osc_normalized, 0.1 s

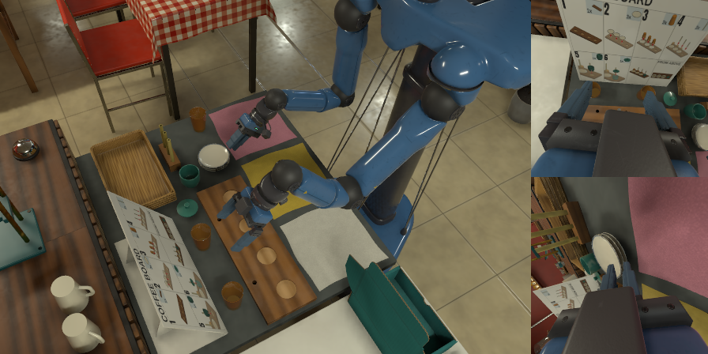R 514 -203 853, 74 0 -67, -67 0 -74, 15. L 716 217 1063, 67 -6 -74, -9 -100 0, 94. Base. Camera 949 785 2130, -30 -51 -81, -88 47 3

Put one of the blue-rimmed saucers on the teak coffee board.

[0.000, 0.000, 0.000, 0.000, 0.000, 0.000, 0.68, 0.000, 0.000, 0.000, 0.000, 0.000, 0.000, -1.00, 0.000, 0.000, 0.000]
